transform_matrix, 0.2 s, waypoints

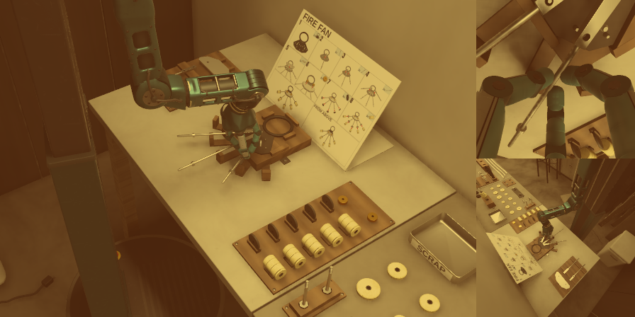R 340 9 66, 16 -16 -97, 70 -68 23, 10, tips 0 -11 153, 12 7 153, -13 7 153. Base. Camera -40 -1200 1324, 20 67 -71, 96 -27 1
matrix: 0.696 0.699 0.165 0.340 0.718 -0.678 -0.161 0.009 0.000 0.230 -0.973 0.066; gripper: 0.010; thumb: 0.000 -0.011 0.153; index: 0.012 0.007 0.153; middle: -0.013 0.007 0.153
base: 0.000 0.000 0.000

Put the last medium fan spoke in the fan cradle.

matrix: 0.696 0.699 0.164 0.340 0.718 -0.678 -0.160 0.009 -0.001 0.229 -0.973 0.058; gripper: 0.000; thumb: 0.000 -0.004 0.150; index: 0.009 0.005 0.151; middle: -0.009 0.006 0.152
base: 0.000 0.000 -0.001
